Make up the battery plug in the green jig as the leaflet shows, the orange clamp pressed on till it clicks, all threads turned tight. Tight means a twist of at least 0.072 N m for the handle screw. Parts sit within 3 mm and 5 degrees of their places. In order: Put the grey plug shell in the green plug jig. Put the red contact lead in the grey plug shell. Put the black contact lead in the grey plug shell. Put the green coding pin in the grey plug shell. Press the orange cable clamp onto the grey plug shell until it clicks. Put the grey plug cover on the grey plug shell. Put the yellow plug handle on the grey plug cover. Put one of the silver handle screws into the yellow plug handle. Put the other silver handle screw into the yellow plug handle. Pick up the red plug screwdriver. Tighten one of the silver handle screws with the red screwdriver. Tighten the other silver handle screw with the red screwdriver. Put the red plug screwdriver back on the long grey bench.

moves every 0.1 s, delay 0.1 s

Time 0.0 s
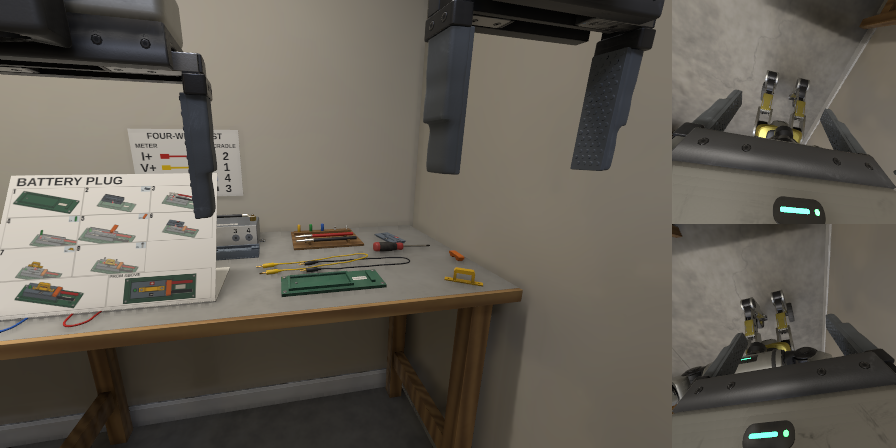C514 R530504298500600500596500527110e588483272 L463511294500600500596500527110e419478240 E484514

hold
R500498500 L500498500
R500492500e500492500 L500492500e500492500
R500484500e501483500 L500484500e500483500
R500478500e500478500 L500478500e500478500
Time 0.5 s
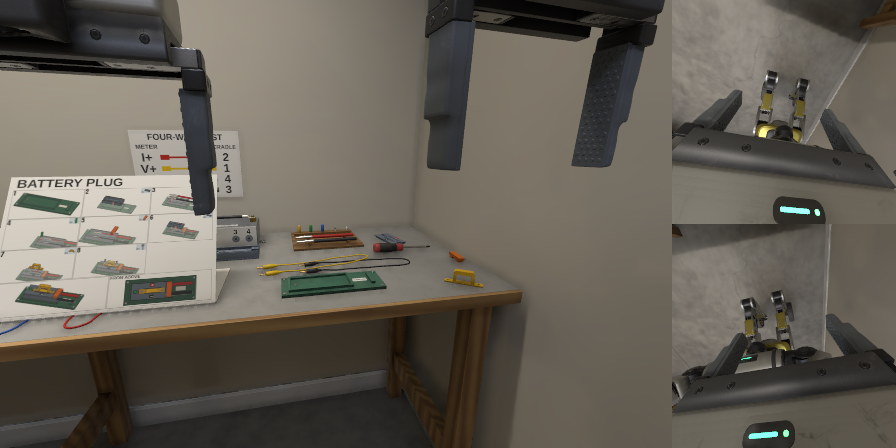C514 R530503298500600500596500527110e587484272 L463510294500600500596500527110e419479240 E484514

R500474500e498478500 L500474500e501478500
R500475500e498478500 L500475500e502479500
R500479500e499479500 L500478500e500480500
R500480500e500479500 L500480500e500480500
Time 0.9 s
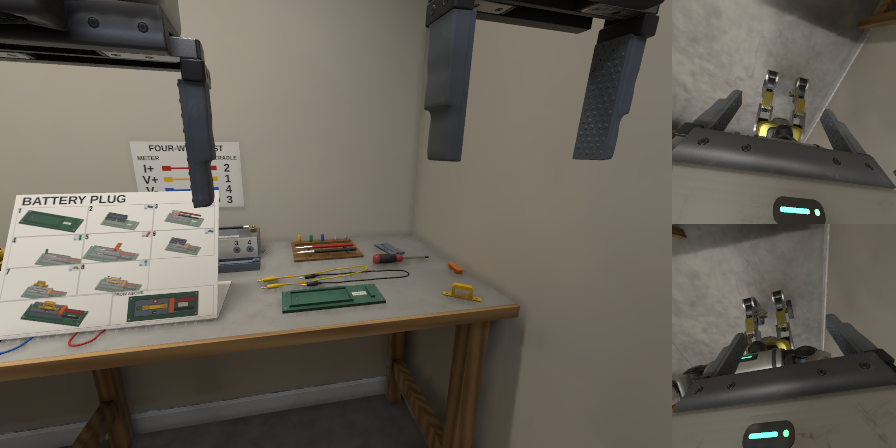C514 R530502298500600500596500527110e587484272 L463509294500600500596500527110e420479240 E484514

R500481500e500480500 L500481500e499480500
R500480500e500480500 L500480500e500480500
R500480500e500480500 L500481500e500480500
R500482500e501481500 L500482500e499480500
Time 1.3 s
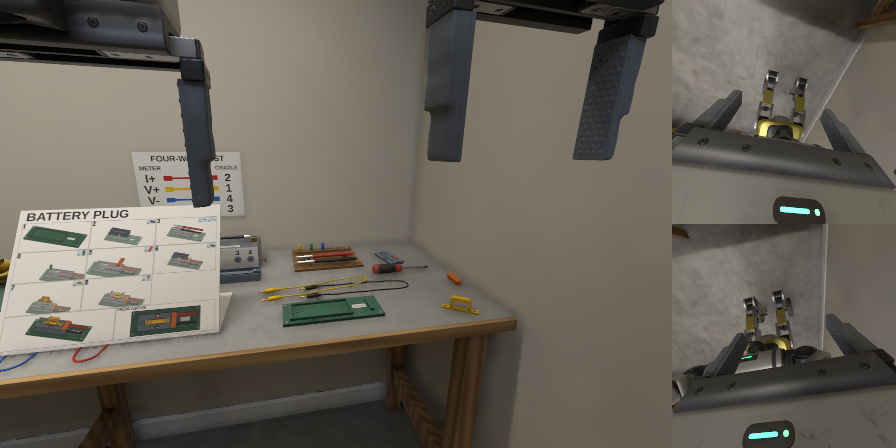C514 R530502298500600500596500527110e587484272 L463509294500600500596500527110e420479241 E484514

R500487500e503482500 L500487500e497481499
R500494500e503490500 L500494500e498489500
L500499500
hold
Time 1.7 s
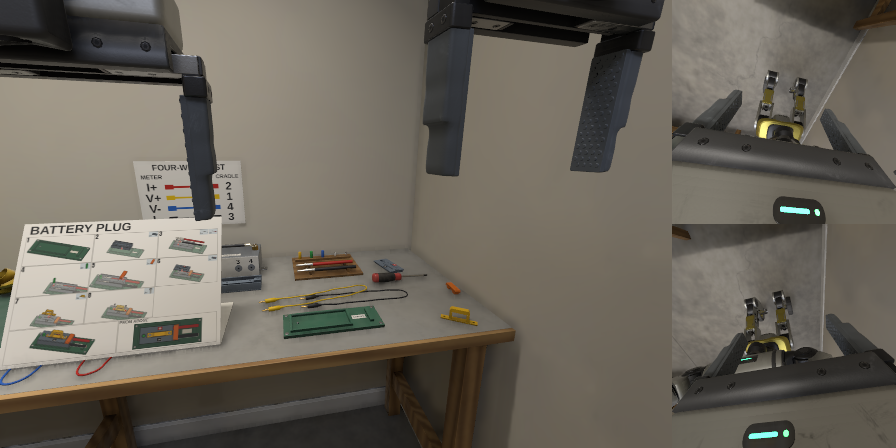C514 R530504298500600500596500526110e588483272 L463511294500600500596500527110e419478240 E484514

hold
hold
B502500500
B507500500
B515500500
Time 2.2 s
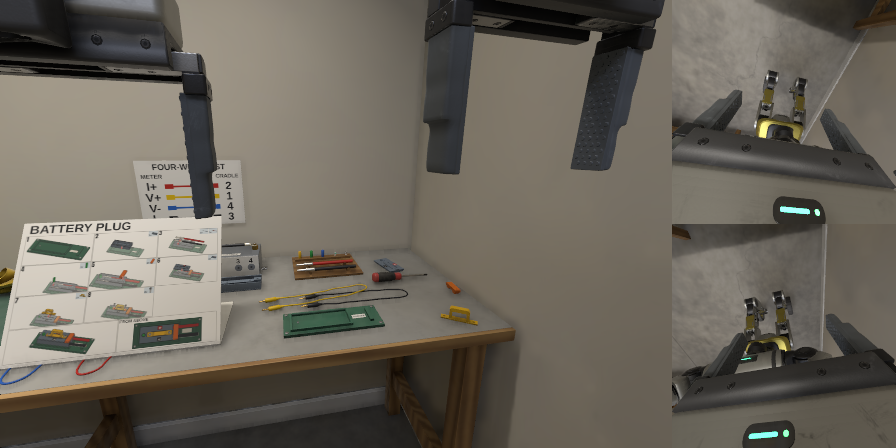C514 R530504298500600500596500527110e588483272 L463511294500600500596500527110e419478241 E484514

B524500499
B533500499
B541500499
B547500499
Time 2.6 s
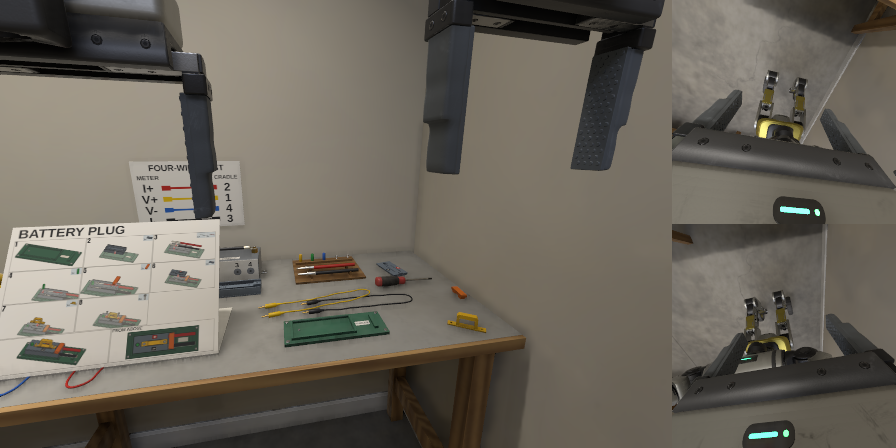C514 R530504298500600500596500527110e587483272 L463511294500600500596500527110e419478241 E484514

B553500498
B559500498
B563500498
B566500499
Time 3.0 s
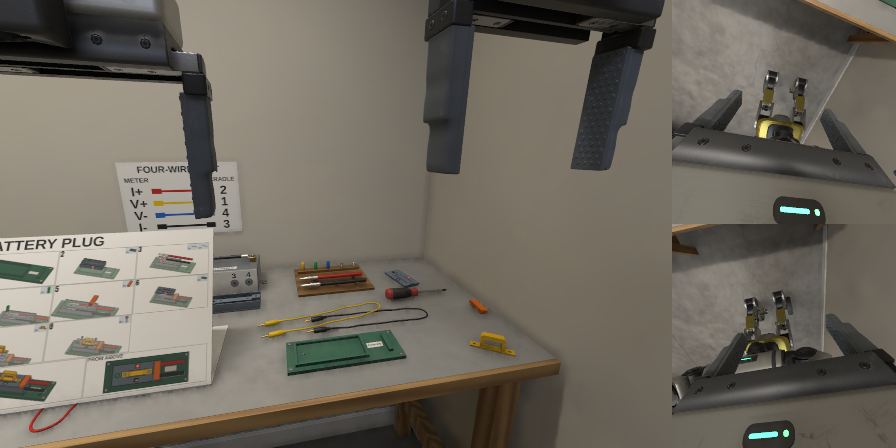C514 R530504298500600500596500527110e587483272 L463511294500600500596500527110e419478241 E484514

B568500498
B569500498
B569500498
B569500498
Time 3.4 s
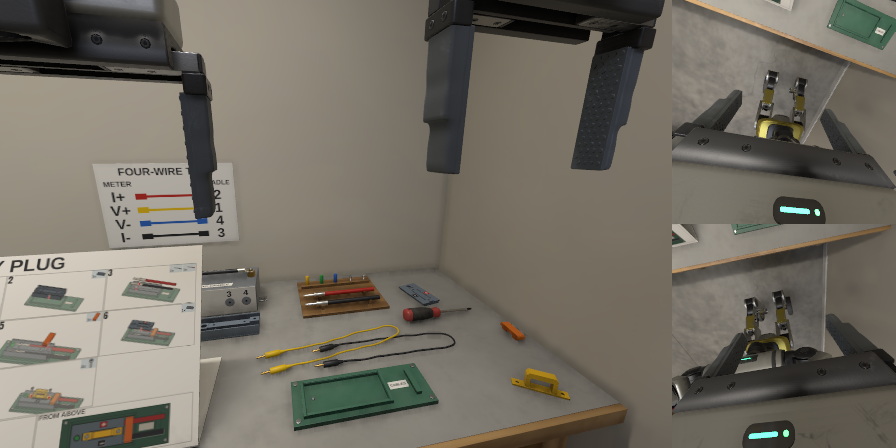C514 R530504298500600500596500527110e588483272 L463511294500600500596500527110e419478240 E484514

B567500498
B563500499
B559499499
B554499498
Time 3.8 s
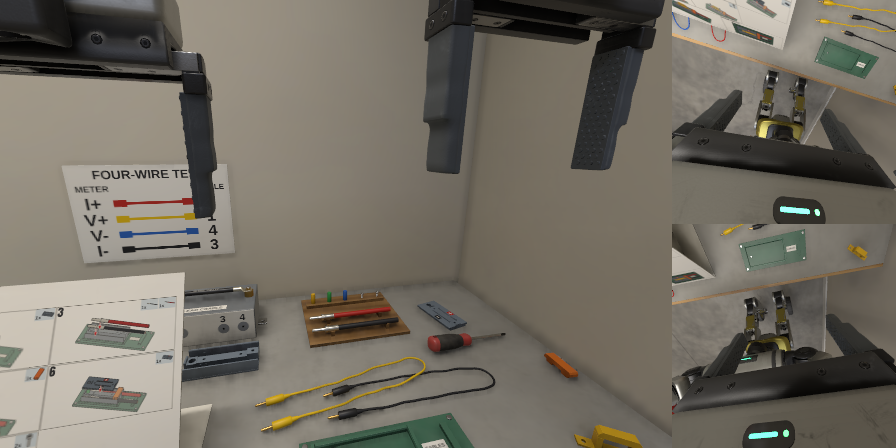C514 R530504298500600500596500527110e588483272 L463511294500600500596500527110e419478240 E484514

B548500498
B541500499
B533500500
B525500500
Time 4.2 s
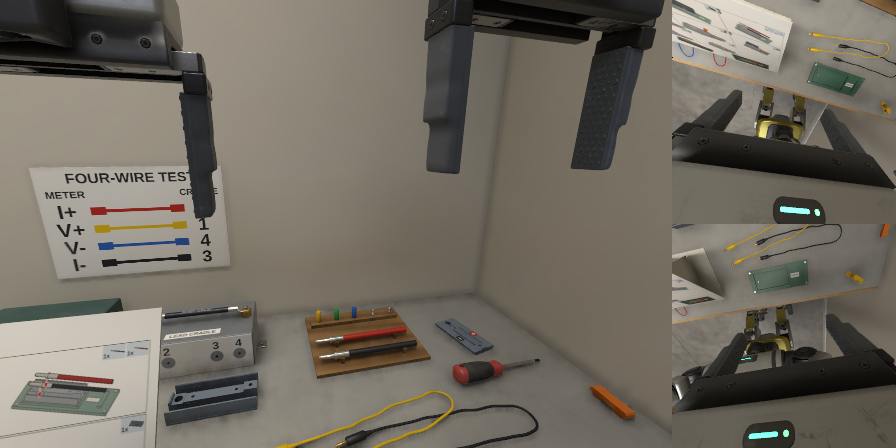C514 R530504298500600500596500527110e588483272 L463511294500600500596500527110e419478240 E484514

B517500499
B509500499
hold
hold
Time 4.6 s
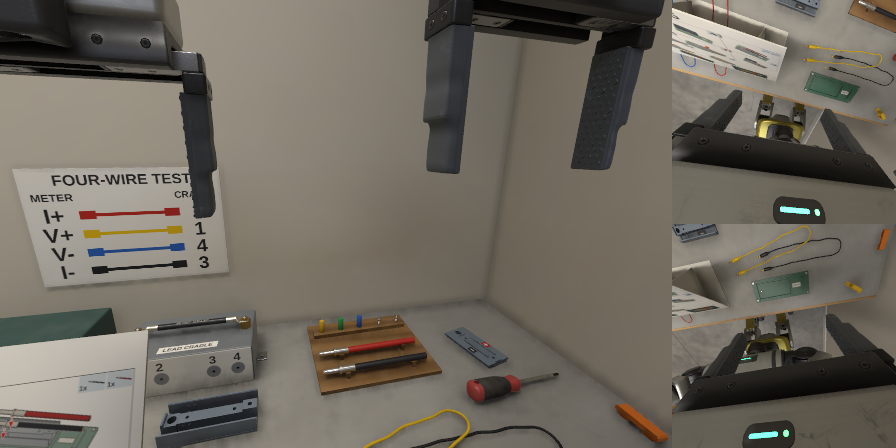C514 R530504298500600500596500527110e588483272 L463511294500600500596500527110e419478240 E484514

hold
hold
hold
E495510
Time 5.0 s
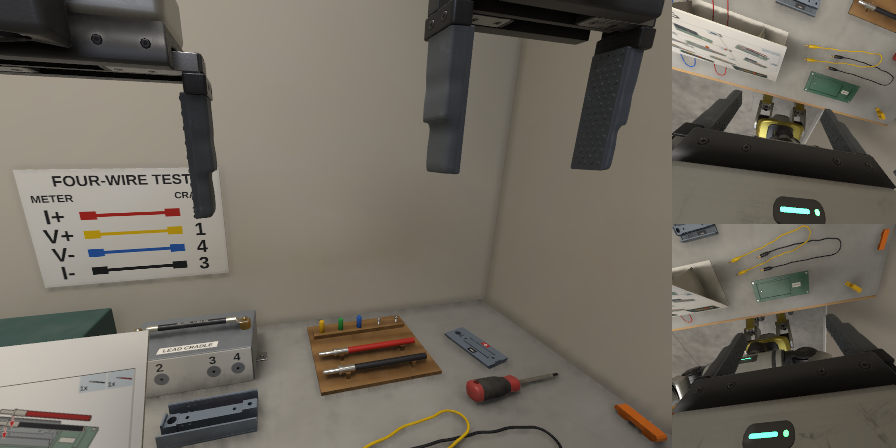C514 R530504298500600500596500527110e588483272 L463511294500600500596500527110e419478240 E484514

E484536
E469568
E457595
E453604
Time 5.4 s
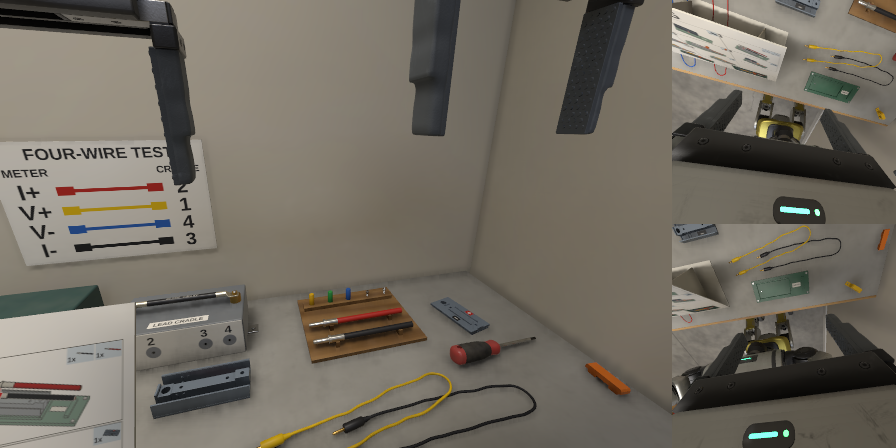C521 R526501300500600500595500532110e585480277 L459508292500600500595500532110e419475236 E481521

E458593
E472563
hold
hold
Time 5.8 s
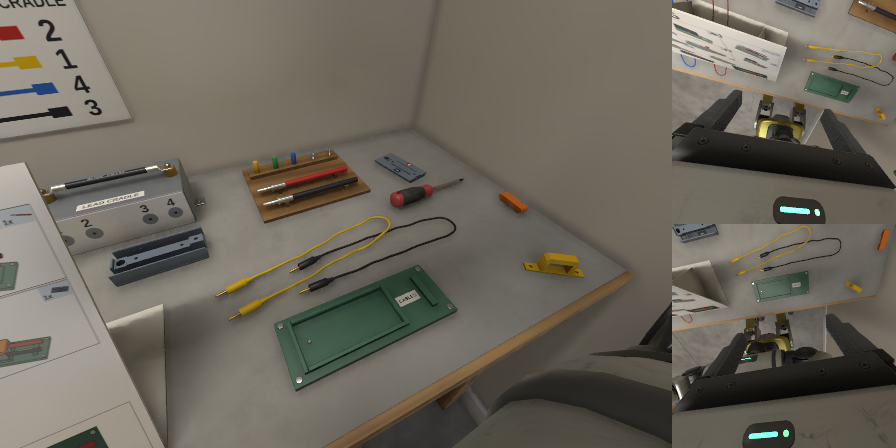C544 R512492306500600500588500548110e575472294 L448499286500600500587500549110e418466224 E471545

hold
hold
hold
hold
R491509503500505500500e495503508
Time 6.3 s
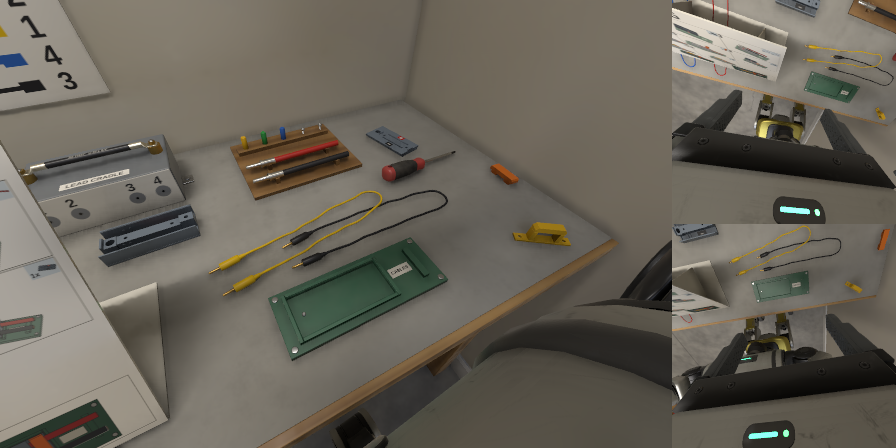C547 R511491307500600500587500550110e573471296 L447499285500600500586500550110e419465223 E470547

R480520506500511500496e490503512
R469531509500516500500
R462537510500520500495
R457542512500523500500e471501515
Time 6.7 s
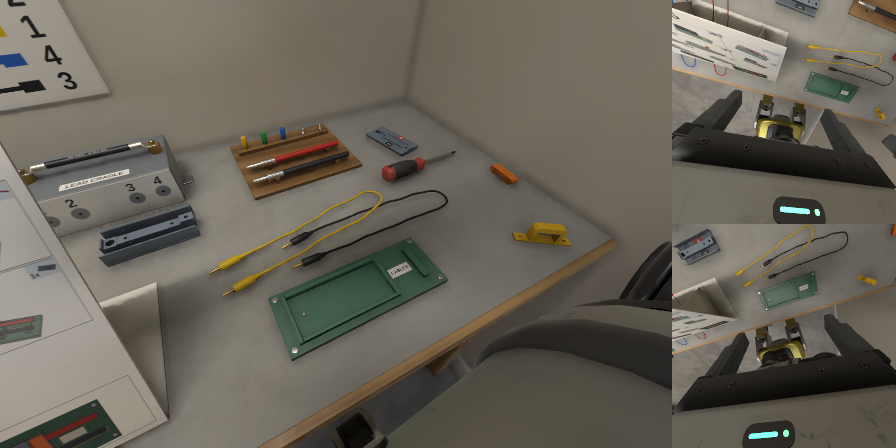C547 R501501310501600500594499533104e569471300 L447499285500600500586500550110e419465223 E470547

R455544513500524500497
R454545513500524501500
R454545513500524501497
R455545513500525501500e457503507
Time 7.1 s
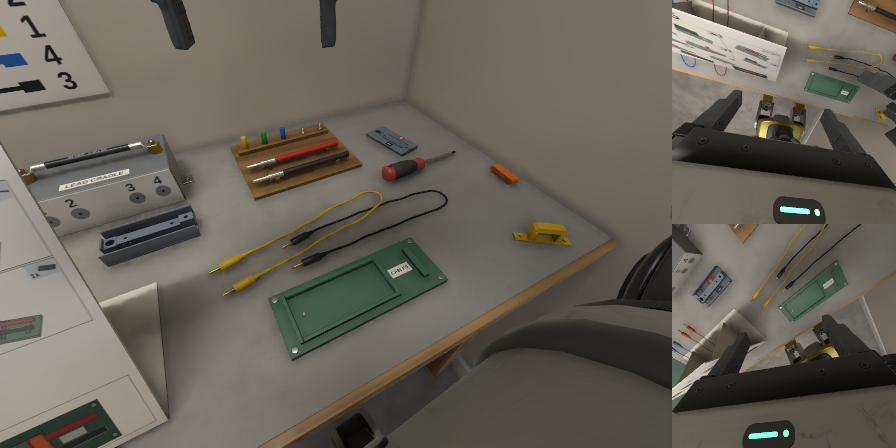C547 R482520315501600500600499498098e555472305 L447499285500600500586500550110e419465223 E470547

R455545513500525501497e455505505
R454545513500525501500e452510505
R453546514500525501497e450516506
R454545514501524500500e451525510
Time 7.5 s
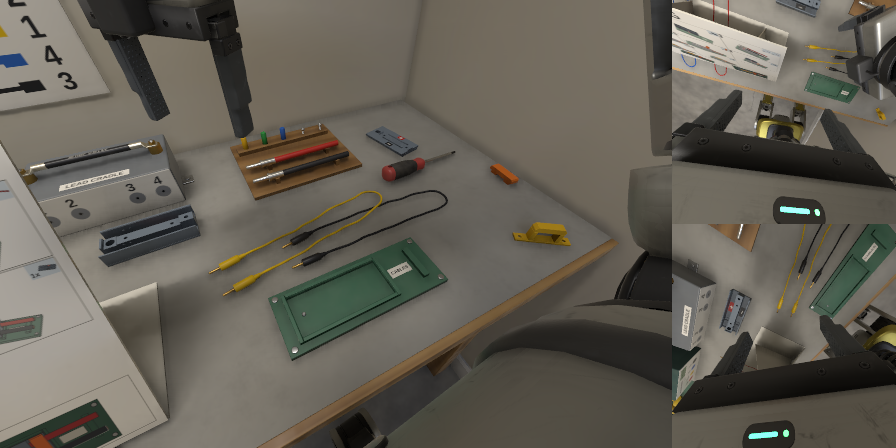C547 R462540321500600499592499462092e535474309 L447499285500600500586500550110e419465223 E470547

R454545514501524500497e452532510
R454545514501525500500e453539509
R454545514501525501500e453542505
R454544513500524501500e455549501
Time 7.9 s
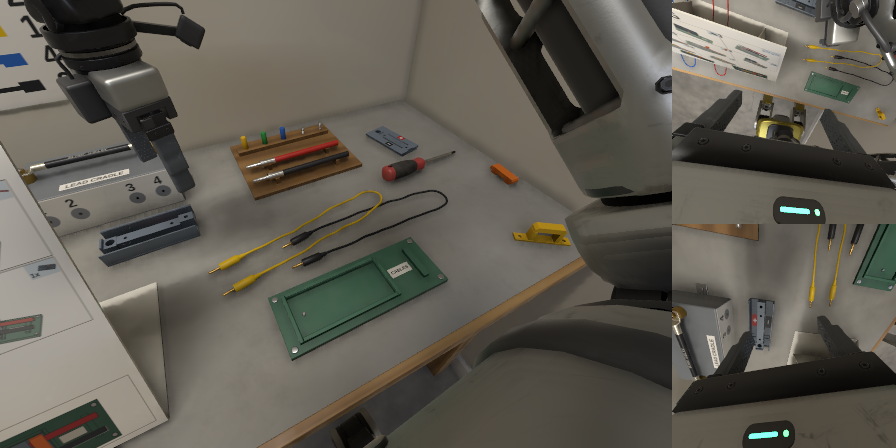C547 R442560327501600500572499431089e514488313 L447499285500600500586500550110e419465223 E470547

R457543513500523501497e457556498
R467539510501518501500e467552497
R478532507501512500500e477541493
R489520504501506500500
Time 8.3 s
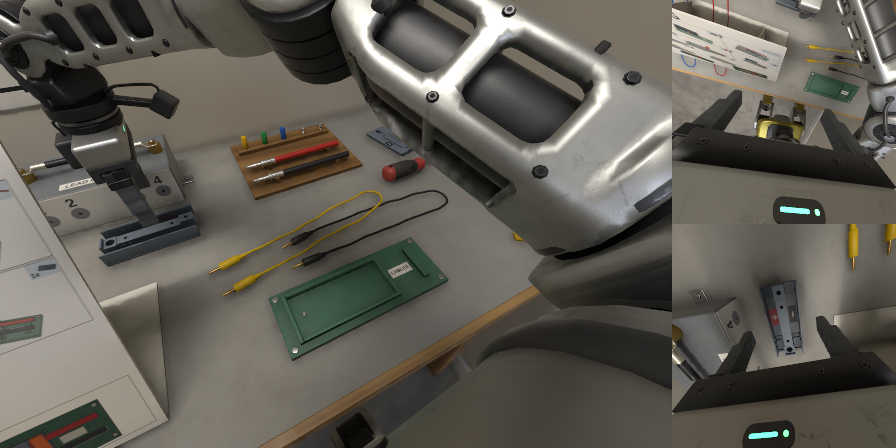C547 R426578331500600500549499413086e496510312 L447499285500600500586500550110e419465223 E470547

R496510502
R500504501500501501500
hold
R500500501500500500500
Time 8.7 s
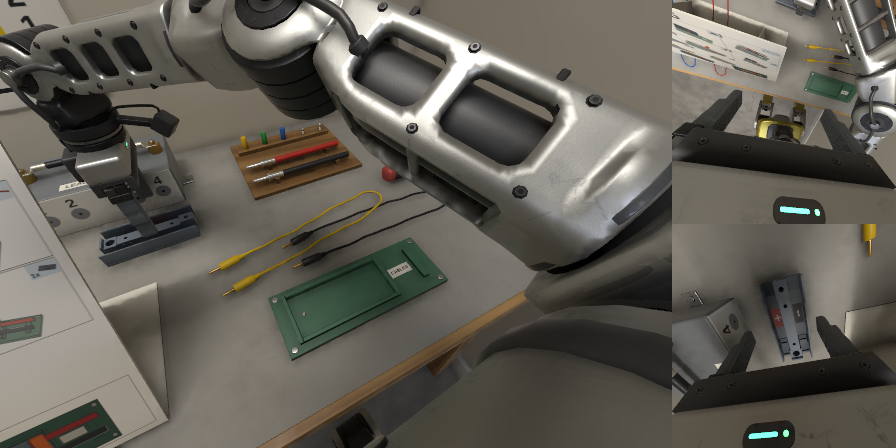C547 R424582332500600500545500411086e493517311 L447499285500600500586500550110e419465223 E470547

hold
hold
R500500500
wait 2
R497508494500499500490
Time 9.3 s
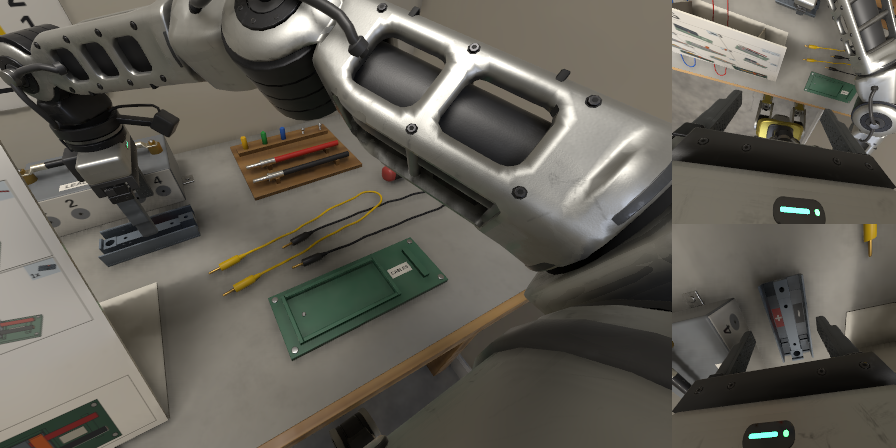C547 R424582332500600500546500411086e493517311 L447499285500600500586500550110e419465223 E470547

R495515489e497511500
R496520491
R498520497
R499514500
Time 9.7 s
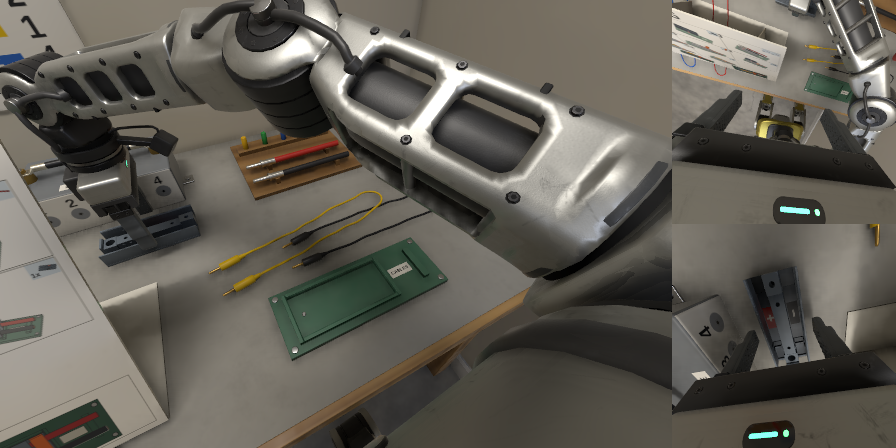C547 R423589329500600500546500411076e492521311 L447499285500600500586500550110e419465223 E470547

R500507500
hold
hold
R500500500
R500500500500500500460
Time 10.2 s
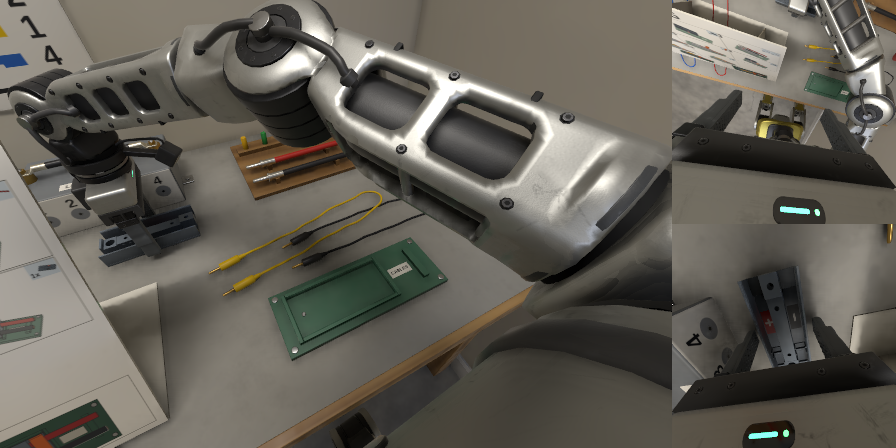C547 R423592329500600500546500411076e491523310 L447499285500600500586500550110e419465223 E470547

R500500500500500500460
R500500500500500500460
R500500500500500500490
R500500500500500500490
R500500500500500500490
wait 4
R500489500
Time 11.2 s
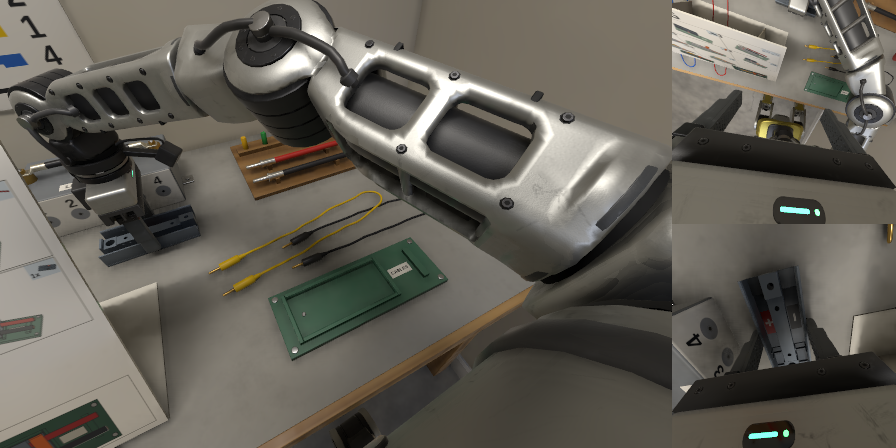C547 R423592329500600500546500411059e491523310 L447499285500600500586500550110e419465223 E470547

R501476500
R509465499
R519463497
R533472495
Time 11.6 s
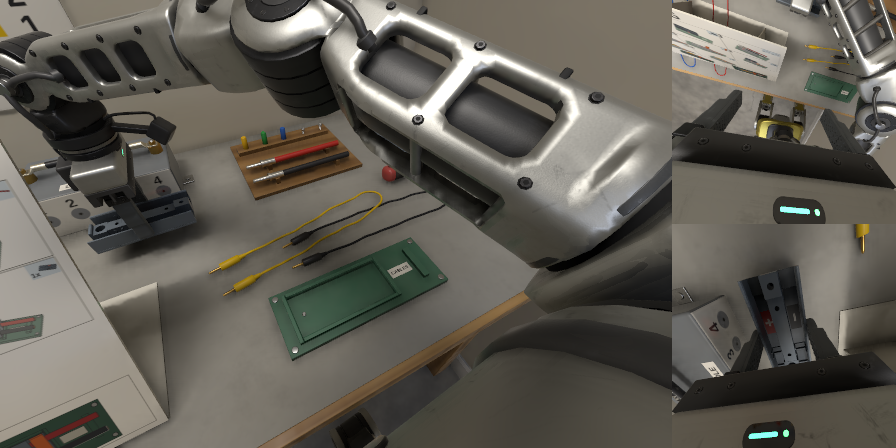C547 R425581328500600500546500411059e494517312 L447499285500600500586500550110e419465223 E470547

R544486492
R552493491e549470520
R556496490
R557496490499501500500
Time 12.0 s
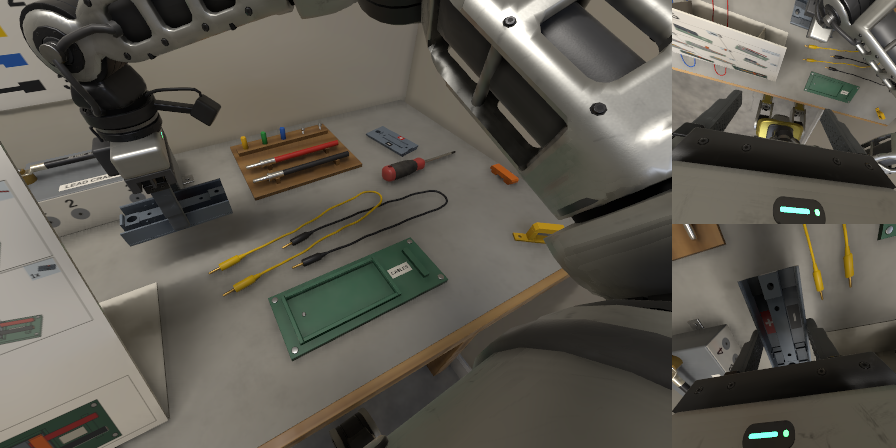C547 R445575325500600501546501411059e512503321 L447499285500600500586500550110e419465223 E470547

R558496490
R558497491
R558497490e552488501
R556497490e551490497
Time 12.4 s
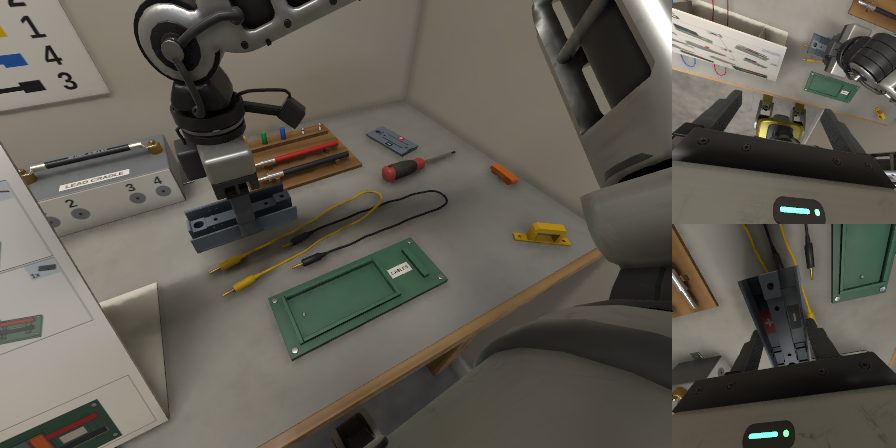C547 R470573321499600500546500411059e536495325 L447499285500600500586500550110e418465223 E470547

R555497491500501499500
R546502493
R533508495
R519509497e518512503
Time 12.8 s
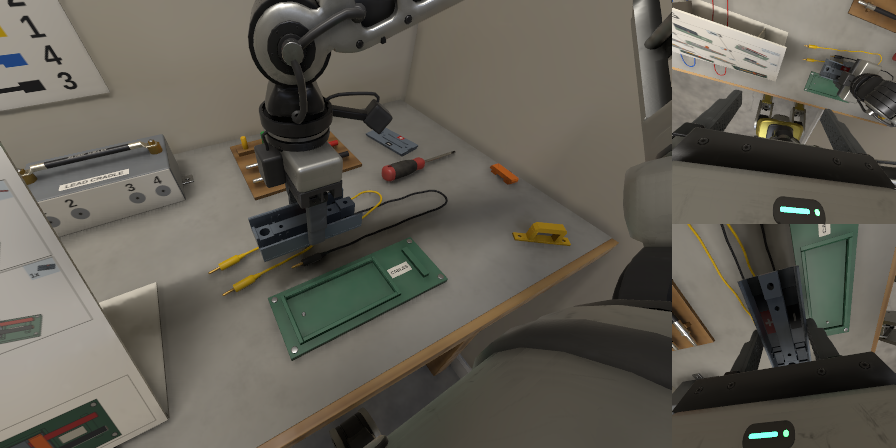C547 R491573317499600500545500411059e557492324 L447498285500600500586500550110e418465223 E470547

R508507499e508513505
R502505500e502508504
hold
hold
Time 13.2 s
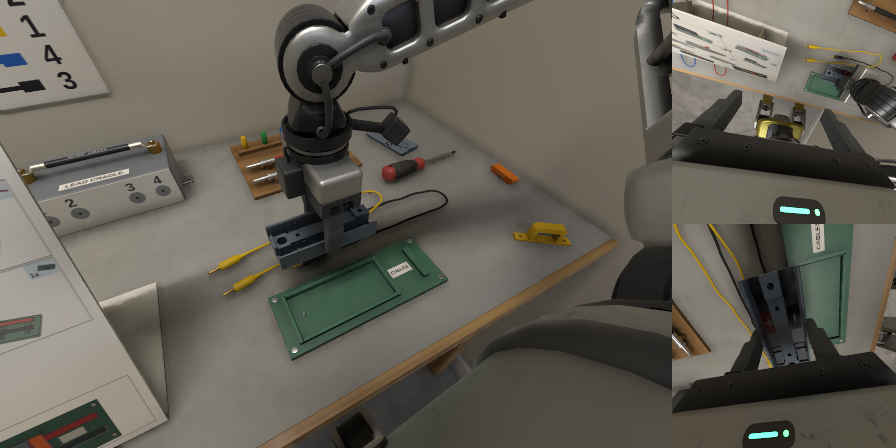C547 R495576316500600500545500411059e563497325 L447498285500600500586500550110e419465223 E470547

hold
R500501501
hold
R500500500
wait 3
R504500490
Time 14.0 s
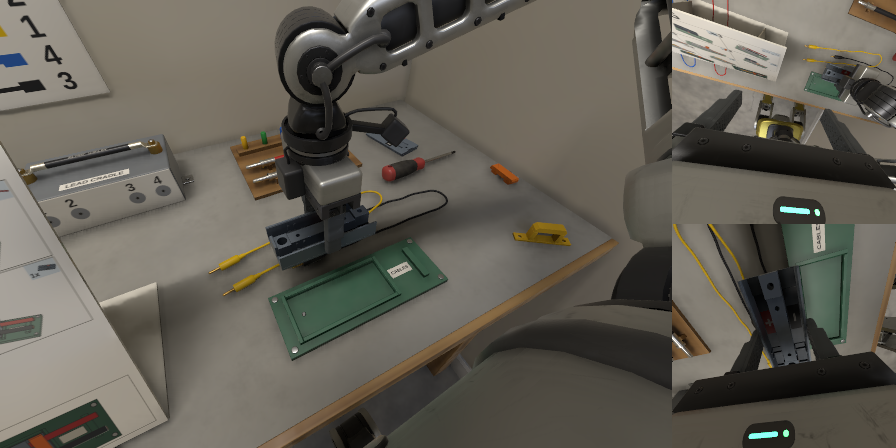C547 R495576317500600500545500411059e562497325 L447499285500600500586500550110e419465223 E470547

R509500479
R513504469
R515509465
R512518472e495499501
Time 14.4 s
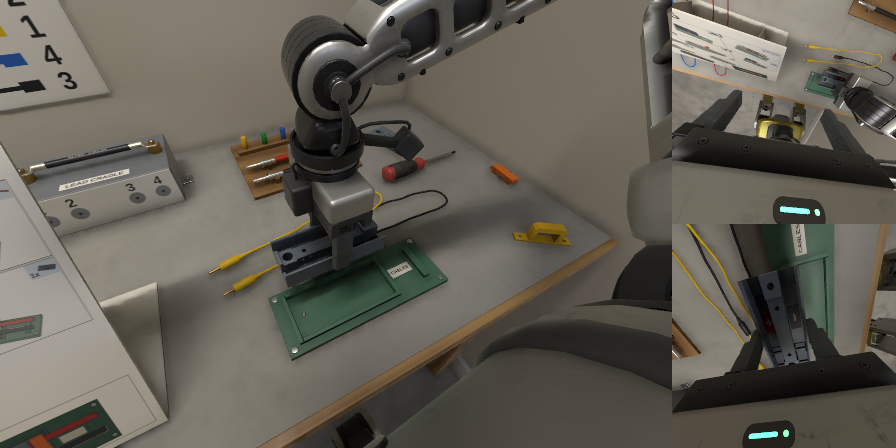C547 R498577308500600500545500411059e564496324 L447498285500600500586500550110e419465223 E470547

R507523484e490503504
R503518493e492505505
R501510498e496504503
R500504500e498502501
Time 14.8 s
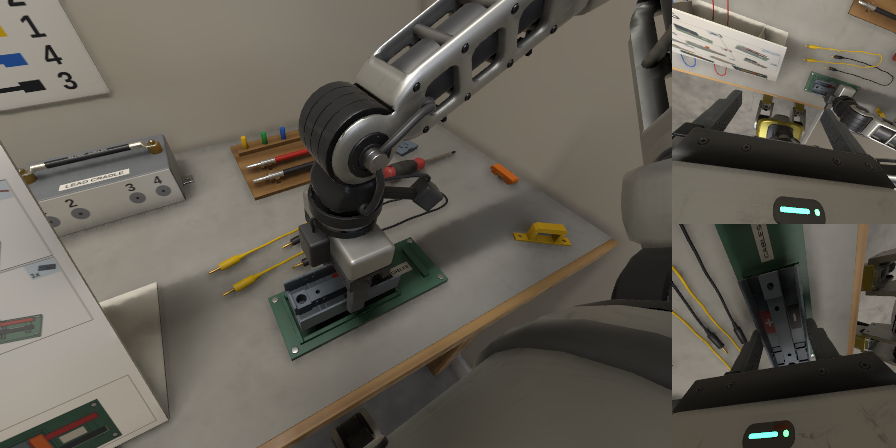C547 R502585300500600500545500411059e561497326 L447499285500600500586500550110e419465223 E470547

Re499500500
hold
hold
R500500500
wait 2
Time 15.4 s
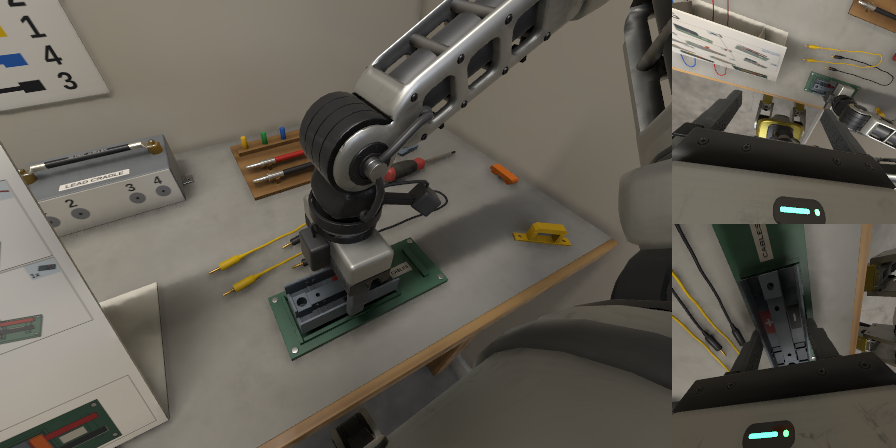C547 R502586300500600500545500411059e560498326 L447499285500600500586500550110e419465223 E470547

R500501500
R500502501e501506503
R500504501e501510504
R499504500e501510504
R499504500e499507503
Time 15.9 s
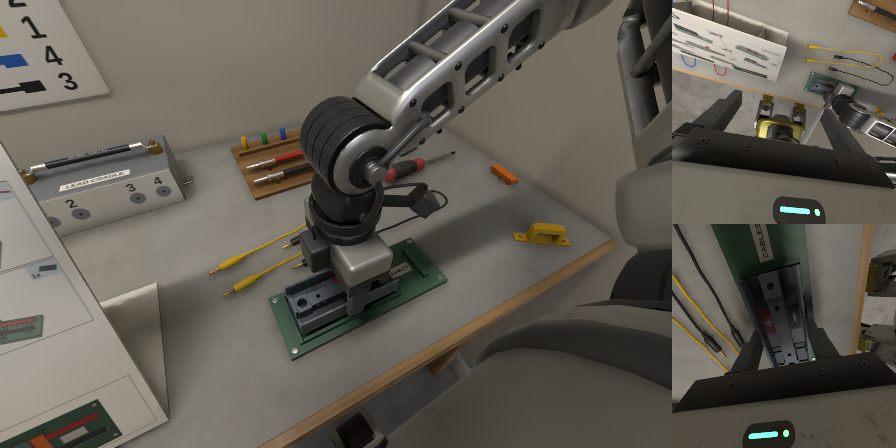C547 R502587300500600500545500411059e561500327 L447499285500600500586500550110e418465223 E470547

R500504500e499504502
R500504500
R500504500
R500503500
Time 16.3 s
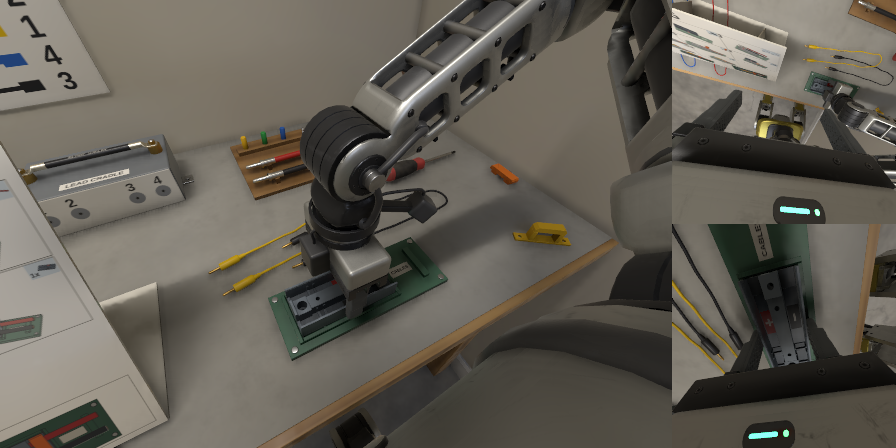C547 R501589300500600500545500411059e560502328 L447498285500600500586500550110e419465223 E470547

hold
hold
R500501500500500500515
R500500500
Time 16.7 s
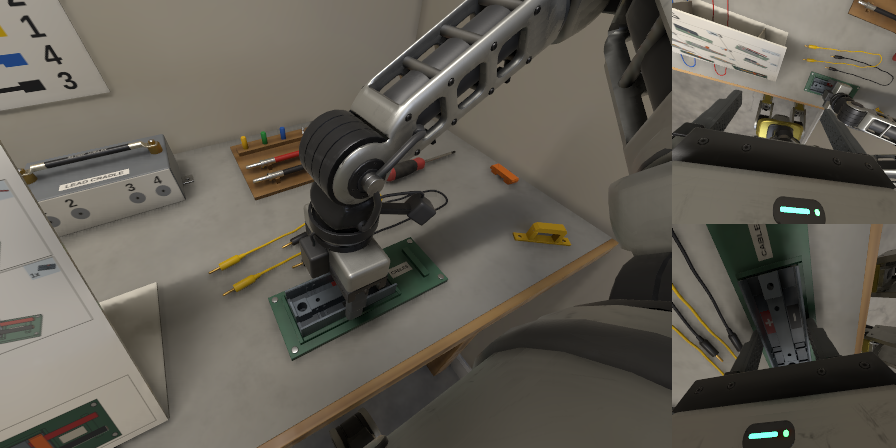C547 R501590300500600500545500411059e560502328 L447498285500600500586500550110e419465223 E470547

hold
hold
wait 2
R500487500
R500474504500500500495
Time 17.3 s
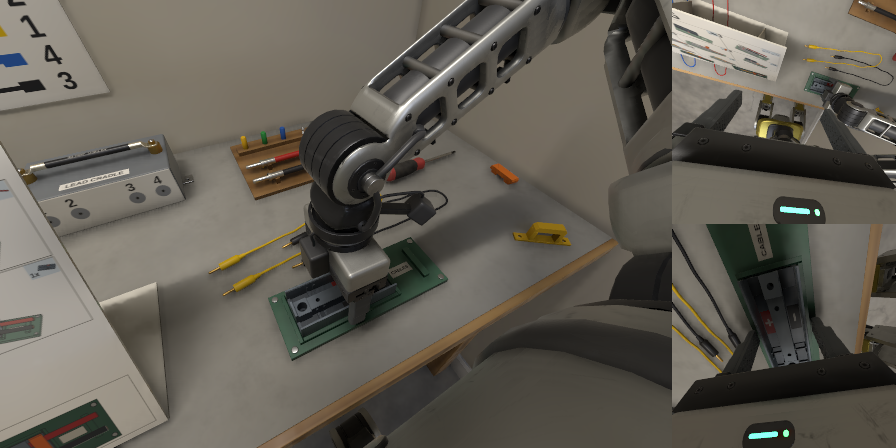C547 R501590300500600500545500411074e560502328 L447498285500600500586500550110e419465223 E470547

R496470519
R492474537500500500492
R488485552e508502499
R487495561500499500494e499506503
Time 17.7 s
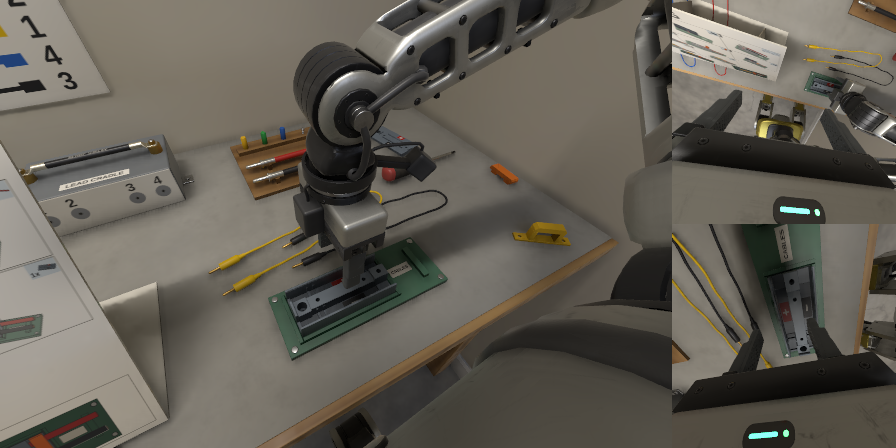C547 R500578309500600500545500411062e566500326 L447498285500600500586500550110e419465223 E470547

R487499564e492508506
R487500564500500500493e486508507
R486500564e481508508
R486500565501500500493e476510509
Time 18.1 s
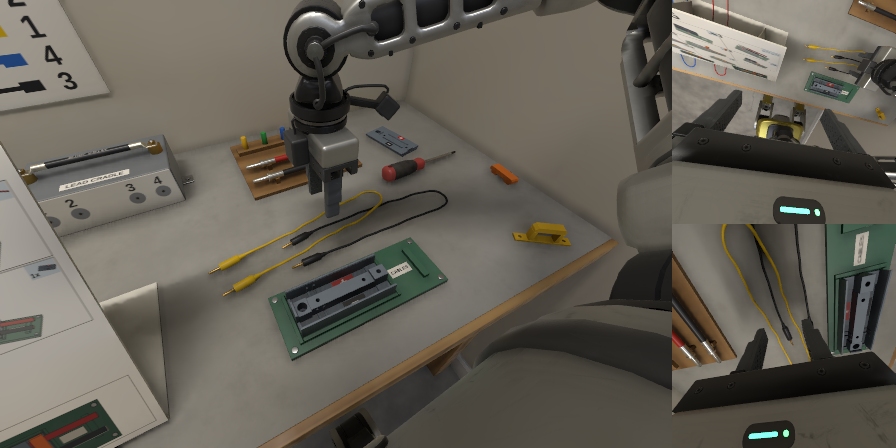C547 R494576336500600499545499411049e563503328 L447499285500600500586500550110e419465223 E470547

R485500565e471511509
R486501564501499500494e466512508
R487500558
R488500553
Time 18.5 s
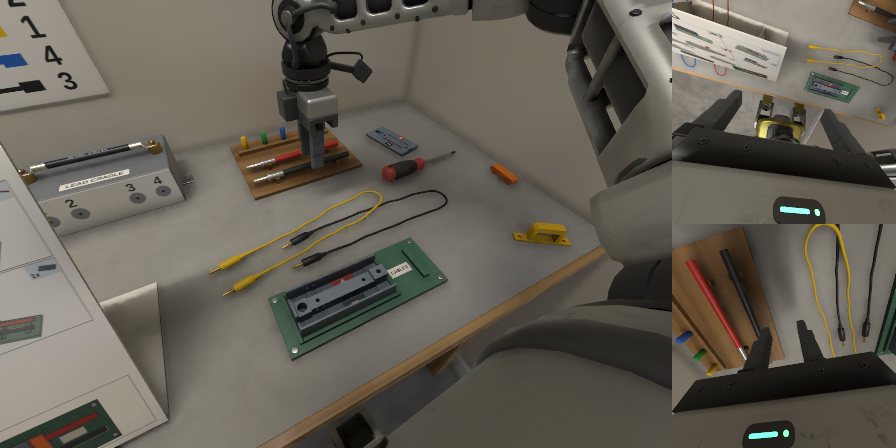C547 R488576364500600499546499411036e551508331 L447499285500600500586500550110e419465223 E470547

R489504546501500499497
R491510538
R494512525
R497510511
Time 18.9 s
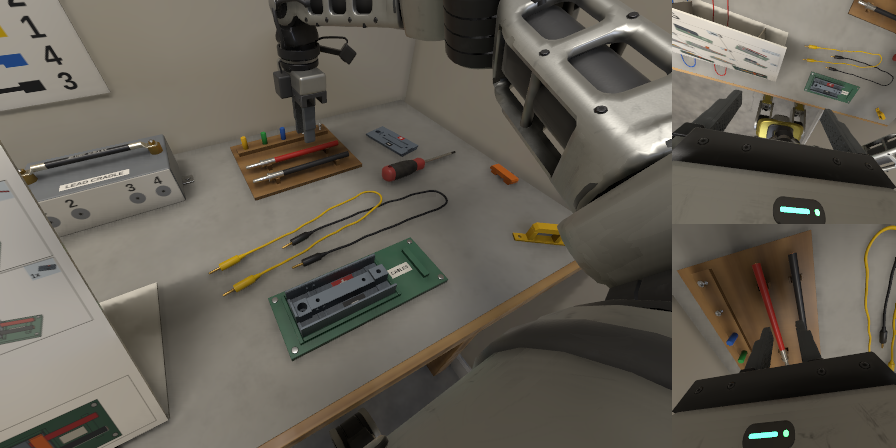C547 R484578384500600499546499411033e534516333 L447499285500600500586500550110e419465223 E470547

R498506503
R499503501
hold
R500501500
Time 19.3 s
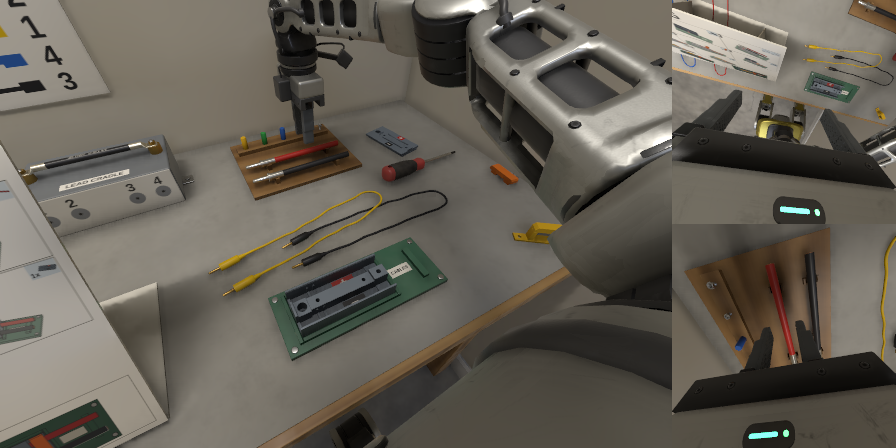C547 R483580387500600499546499411033e530519333 L447499285500600500586500550110e419465223 E470547

hold
hold
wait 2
R506504503500500501497
R512508506500500501496
